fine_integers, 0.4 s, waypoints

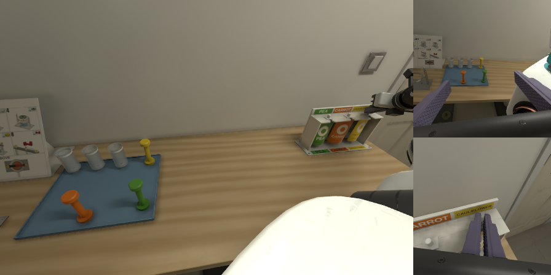R 131 -1023 1040, 37 -71 -59, -89 -46 0, 6. L 149 272 1325, 68 -65 -34, -61 -76 25, 128. Base. Head -43 36. Camera 134 -60 1370, 59 -55 -59, -68 -73 0
13054,-102286,104046,20986,-12727,10604,612,14935,27247,132487,21219,-5440,13395,12800,0,0,0,-7519,6274

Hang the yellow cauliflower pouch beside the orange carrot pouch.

12984,-102195,104005,21094,-12602,10702,2329,14934,27252,132483,21220,-5442,13392,12800,0,-4,-3,-7514,6272
